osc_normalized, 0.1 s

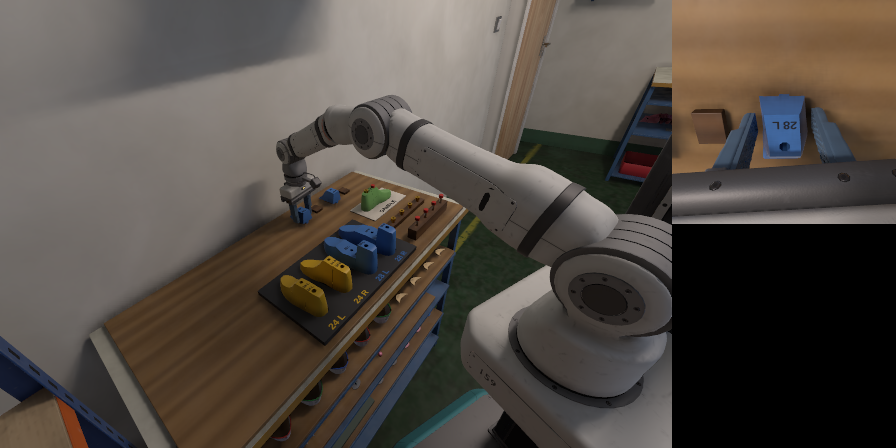R 207 -722 40, 0 0 -100, 91 42 0, 50. Base. Camera 462 78 589, -34 -74 -58, -88 47 -8

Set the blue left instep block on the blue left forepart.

[0.000, 0.000, 0.000, 0.000, 0.000, 0.000, 0.54, 0.000, 0.000, 0.000]
